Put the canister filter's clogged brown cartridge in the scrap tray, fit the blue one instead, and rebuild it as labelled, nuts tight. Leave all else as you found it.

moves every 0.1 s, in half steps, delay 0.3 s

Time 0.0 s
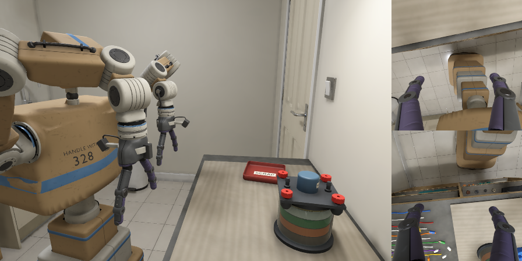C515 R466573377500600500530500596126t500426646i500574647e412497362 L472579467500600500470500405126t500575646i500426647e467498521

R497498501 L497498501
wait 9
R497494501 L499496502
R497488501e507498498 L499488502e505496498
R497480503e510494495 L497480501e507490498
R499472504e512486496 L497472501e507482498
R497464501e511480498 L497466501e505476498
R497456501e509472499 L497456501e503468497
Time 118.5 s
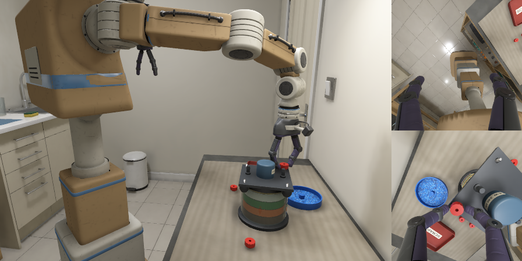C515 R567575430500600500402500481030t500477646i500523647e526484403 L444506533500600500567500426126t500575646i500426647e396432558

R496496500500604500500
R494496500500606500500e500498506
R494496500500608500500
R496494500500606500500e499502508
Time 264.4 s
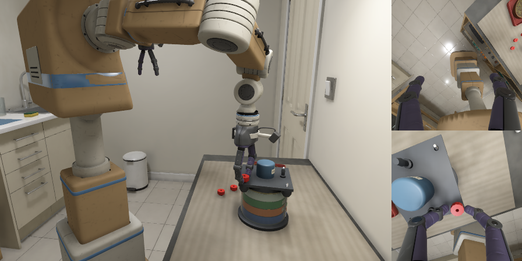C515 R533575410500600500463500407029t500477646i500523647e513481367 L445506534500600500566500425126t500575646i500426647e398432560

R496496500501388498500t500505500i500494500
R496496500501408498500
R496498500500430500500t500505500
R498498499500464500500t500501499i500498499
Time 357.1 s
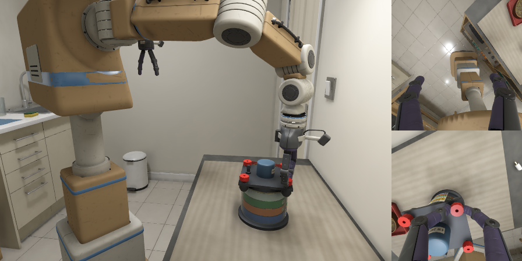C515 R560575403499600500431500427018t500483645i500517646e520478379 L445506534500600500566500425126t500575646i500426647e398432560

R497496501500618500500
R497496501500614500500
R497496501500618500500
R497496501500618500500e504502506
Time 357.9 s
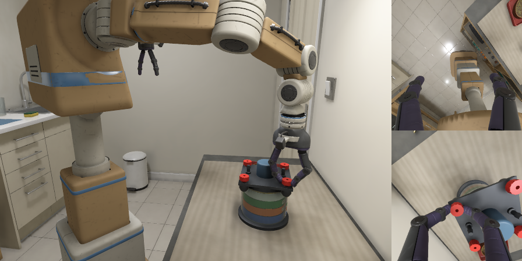C515 R560575403500600500440500580018t500483645i500517646e519481378 L445506534500600500566500425126t500575646i500426647e398432560

R497496501502618501500
R497496501500618500500
R497496501500618500500
R497496501500614500500
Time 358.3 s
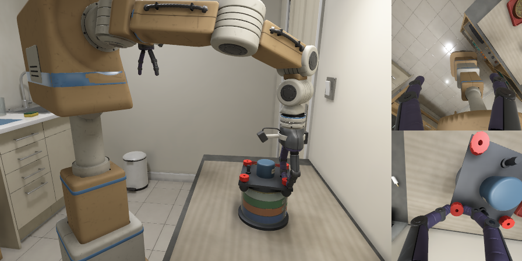C515 R560575403500600500522500597018t500482645i500517646e519483378 L445506534500600500566500425126t500575646i500426647e398432560

R497496501500616500500e504502508
R497498501500618500500
R497496501500618500500
R496496500500620500500
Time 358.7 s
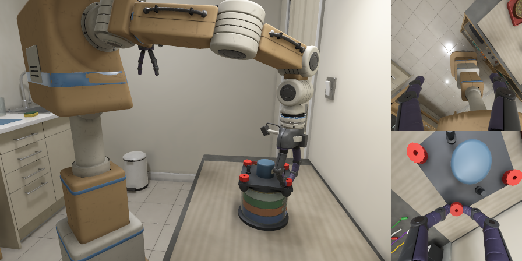C515 R560575403500600500589500546018t500482645i500517646e518484378 L445506534500600500566500425126t500575646i500426647e398432560

R496498500500610500500
R496496500500570500500
R496496500500526500500
hold
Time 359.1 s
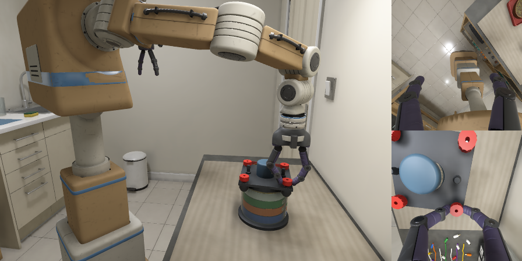C515 R560575403500600499593500464018t500482645i500517646e518486378 L445506534500600500566500425126t500575646i500426647e398432560

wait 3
R495496502
hold
hold
Rt500506498i500491497
R495496502501496498500t500499500i500499500
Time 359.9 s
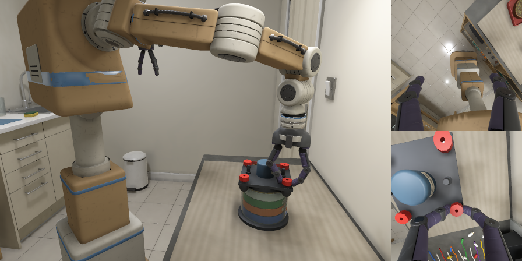C515 R560575403500600499589500454018t500482645i500517646e518486378 L445506534500600500566500425126t500575646i500426647e398432560

R495496502501488498500t500498500i500502500
R496498500500472500500t500496500i500503500
R497496501500436500500
R497496501500404500500
R496496499500390500500e502490505
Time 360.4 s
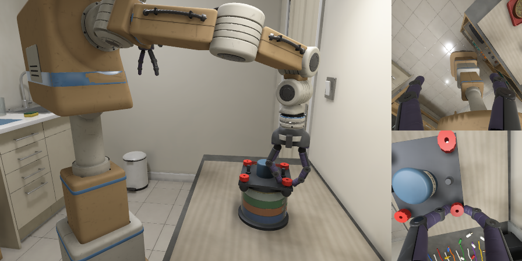C515 R560575403500600500593500463024t500480645i500520647e518486378 L445506534500600500566500425126t500575646i500426647e398432560

R496494499500384500500t500499500i500501500
R496494499501384498500i500502500
R496496499501386498500
R496496499500386500500
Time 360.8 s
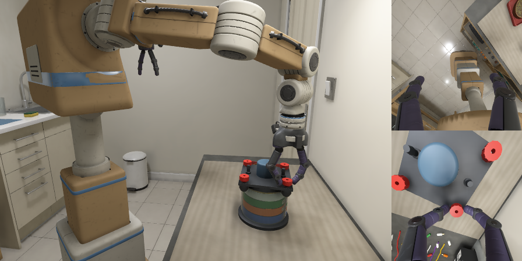C515 R560575403500600500592500539027t500478645i500521647e518484378 L445506534500600500566500425126t500575646i500426647e398432560

R496496500500386500500t500499501
R496496500499384497500
R496496500501386498500e504490506
R496496499500382500500
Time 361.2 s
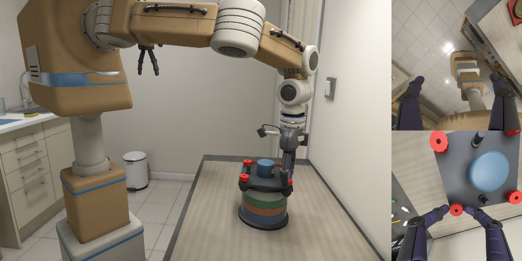C515 R560575403500600500530500595029t500477646i500523647e519483378 L445506534500600500566500425126t500575646i500426647e398432560

R497494501500386500500
R496496500499386497500
R496496500499384497500
R496496499500384500500
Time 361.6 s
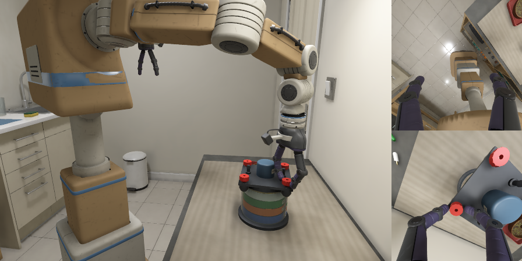C515 R560575403499600501448499586030t500476646i500523647e519481378 L445506534500600500566500425126t500575646i500426647e398432560

R497496501500384500500
R497496501501386498500
R497496501501386498500e505490508
R496496499498386499500
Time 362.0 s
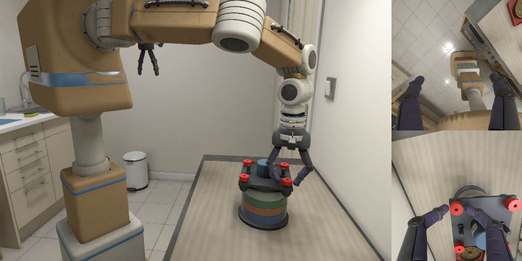C515 R560575403499600500401499516030t500476646i500523647e519480378 L445506534500600500566500425126t500575646i500426647e398432560

R496496499498384499500
R496496500500382500500
R496496500501384498500
R496496500501384498500
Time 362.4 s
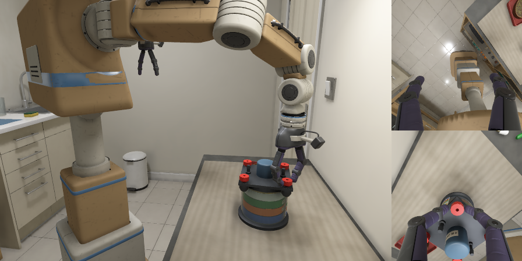C515 R560575403499600499423499436030t500476646i500523647e520478379 L445506534500600500566500425126t500575646i500426647e398432560

R496496499500390500500t500506500i500495500
R496496499500406500500e507488511
R497496501500432500500t500506500i500495500
R496496500500464500500t500501500i500495500
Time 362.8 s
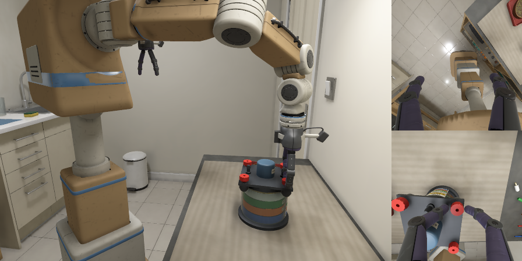C515 R560575403500600500498500400028t500477646i500522647e520477379 L445506534500600500566500425126t500575646i500426647e398432560

Rt500505498i500493498
R496496499500510500500t500510496i500486495
R497496501500528500500t500514494i500481491
R497496501500562500500i500481492
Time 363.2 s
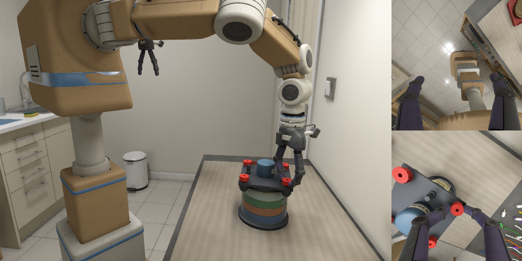C515 R560575403500600500529500404021t500481647i500519647e520475380 L445506534500600500566500425126t500575646i500426647e398432560

R497494501500594500500t500514495i500481492
R496494500500610500500
R496496500500612500500
R496496500500612500500
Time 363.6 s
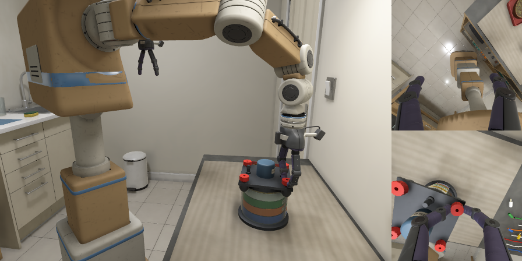C515 R560575403499600500487500401018t500483646i500518646e520477380 L445506534500600500566500425126t500575646i500426647e398432560

R496494500500614500500
R496496500500612500500
R496496500500612500500
R496496500500610500500e504500506
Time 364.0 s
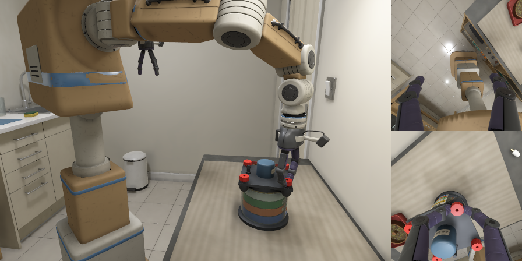C515 R560575403500600500418500443018t500483646i500518646e519479379 L445506534500600500566500425126t500575646i500426647e398432560

R496496500499612502500
R495496502499614502500
R495496502500610500500
R495496502500612500500
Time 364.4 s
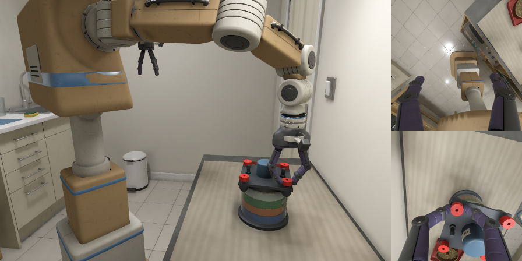C515 R560575403500600500403500523018t500483646i500518646e519479378 L445506534500600500566500425126t500575646i500426647e398432560

R495496502500612500500
R495496502500612500500
R495496502502612501500
R497496503502610501500
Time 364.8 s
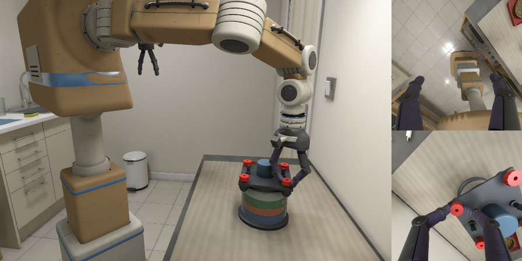C515 R560575403500600500451500587018t500483646i500517646e519481378 L445506534500600500566500425126t500575646i500426647e398432560

R497496503500612500500
R497496503500612500500
R497496503502612501500e502502505
R497496503502614501500
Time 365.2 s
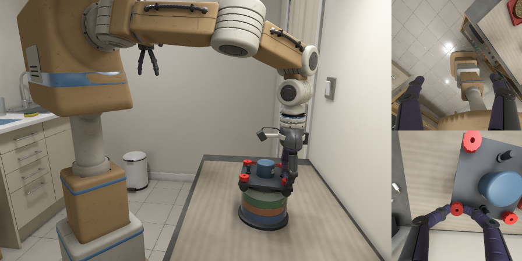C515 R560575403500600500532500595018t500483646i500517646e519483378 L445506534500600500566500425126t500575646i500426647e398432560

R497496503500612500500
R497496503500612500500
R497496503500610500500
R497496503500614500500
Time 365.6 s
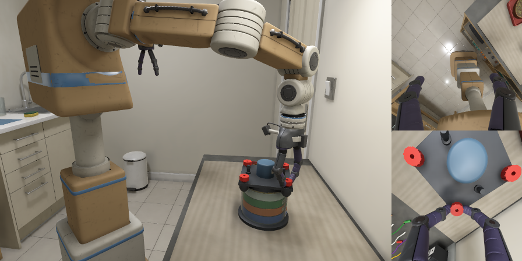C515 R560575403500600500592500540018t500483646i500517646e518484378 L445506534500600500566500425126t500575646i500426647e398432560

R497496503500606500500
R497496503501566498500
hold
hold
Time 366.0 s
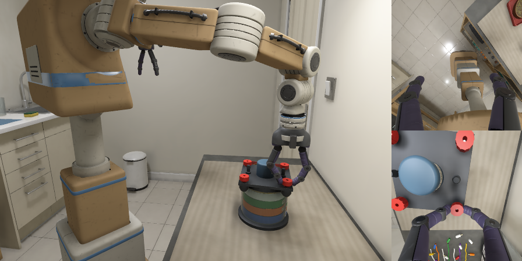C515 R560575403499600500592500461018t500483646i500518646e518486378 L445506534500600500566500425126t500575646i500426647e398432560

hold
Rt500507498i500490497
R497496501500496500500t500501500i500499500
R497496501500486500500t500498500i500502500
R497496501500470500500t500496500i500504500
R497496501501436498500t500496500i500504500
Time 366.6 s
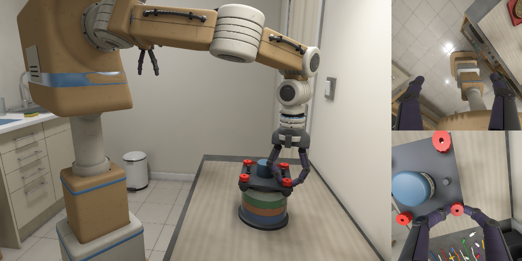C515 R560575403500600500587500452019t500483646i500518647e518486378 L445506534500600500566500425126t500575646i500426647e398432560

R496496500501402498500t500497500e505490504
R496496499500386500500t500497500i500501500
R496494499500384500500
R496494500501384498500
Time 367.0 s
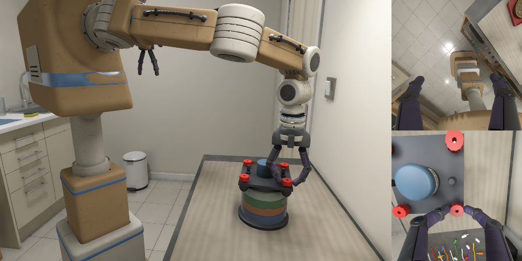C515 R560575403500600500599500484027t500478647i500522647e518485378 L445506534500600500566500425126t500575646i500426647e398432560

R496496500501386498500
R496496499500384500500
R496496499498384499500
R496496500499384497500
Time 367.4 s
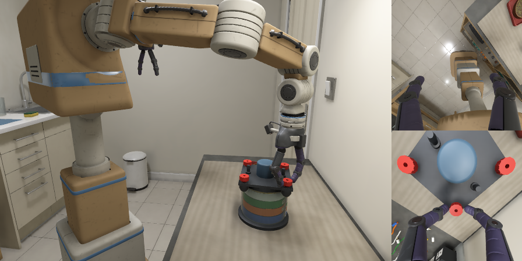C515 R560575403500600500577500564030t500476647i500523647e518483377 L445506534500600500566500425126t500575646i500426647e398432560

R496496500501386498500e506490507
R496496500500382500500
R497496501500382500500
R496496499500386500500
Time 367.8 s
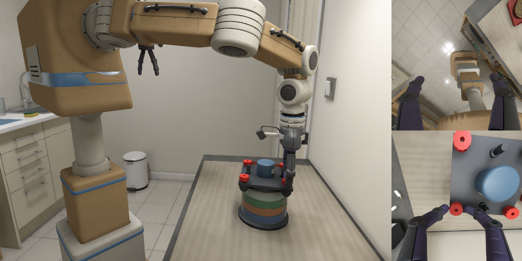C515 R560575403500600500502500600030t500476647i500523647e519482377 L445506534500600500566500425126t500575646i500426647e398432560

R496496499501384498500
R496496500501384498500
R496496500498384499500
R497496501499382497500
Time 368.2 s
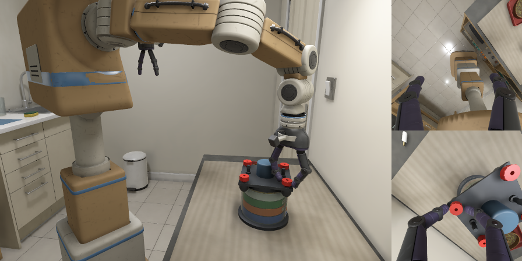C515 R560575403499600500425499566030t500476647i500523647e519481378 L445506534500600500566500425126t500575646i500426647e398432560

R498496499501382498500e507486509
R496496499500386500500
R496494500500384500500
R496496500500386500500
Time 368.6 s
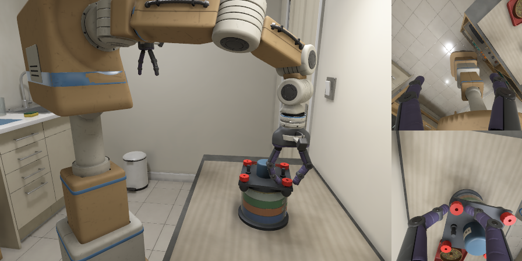C515 R560575403500600500401500486030t500476647i500523647e519479379 L445506534500600500566500425126t500575646i500426647e398432560

R497496501501382498500
R497496501501384498500
R496496499500390500500t500506500i500495500
R496496500500408500500
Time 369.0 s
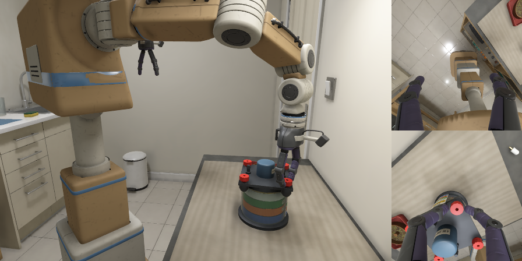C515 R560575403499600500446499416030t500476647i500523647e520477379 L445506534500600500566500425126t500575646i500426647e398432560

R496496500501432498500t500506500i500495500
R496496500501462498500t500507500i500499500
Rt500505498i500493498
R496496499500510500500t500512494i500481492
